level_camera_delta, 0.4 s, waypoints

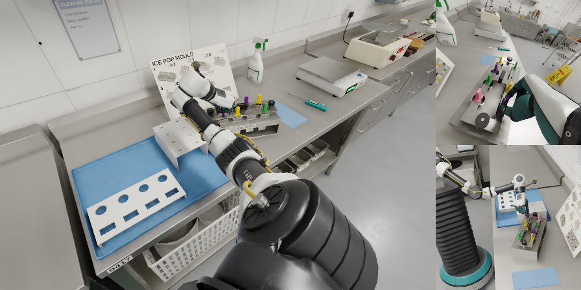R 21 503 719, 0 94 33, 98 -6 17, 4, tips 16 33 124, 16 61 126, 7 44 68, -10 42 60, -21 41 54. Base. Head -58 44. Camera 1563, 0 70 71, 100 0 0

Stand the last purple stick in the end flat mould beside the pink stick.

R499521499501502500496t500502500i500499500m500500500r500500500l500500500 B500500500
